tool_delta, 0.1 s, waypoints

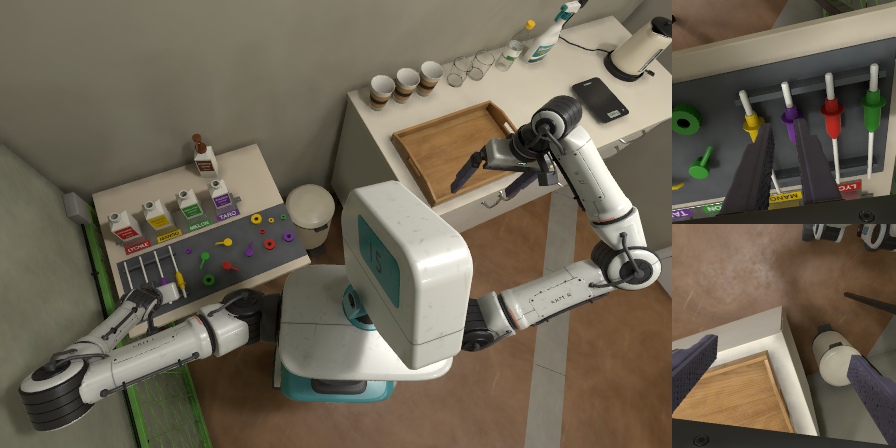R 438 709 410, 0 100 0, -100 0 2, 128. L -396 1149 234, -12 94 31, -93 1 -37, 21. Base. Camera 1231, 11 91 39, 99 -12 0

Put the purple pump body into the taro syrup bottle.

R500500500 L511507510497500494500 B500500500
